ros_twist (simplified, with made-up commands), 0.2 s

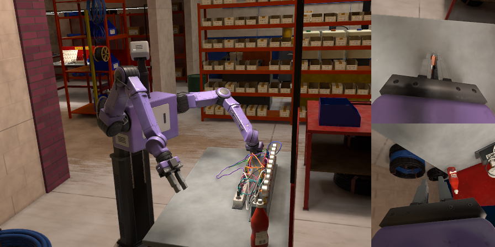R 574 -292 187, 68 -6 -73, 9 100 0, 27. L 400 553 18, -18 62 -76, 96 28 0, 14. Base. Camera 1528 -1254 859, -66 70 -29, 73 68 -5

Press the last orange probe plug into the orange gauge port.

right_twist: {linear: {x: 0.000, y: 0.000, z: 0.000}, angular: {x: 0.00, y: 0.00, z: 0.00}}
right_gripper: {position: 0.027}
left_twist: {linear: {x: 0.001, y: 0.000, z: 0.003}, angular: {x: 0.00, y: 0.00, z: 0.00}}
left_gripper: {position: 0.004}
cmd_vel: {linear: {x: 0.000, y: 0.000}, angular: {z: 0.00}}
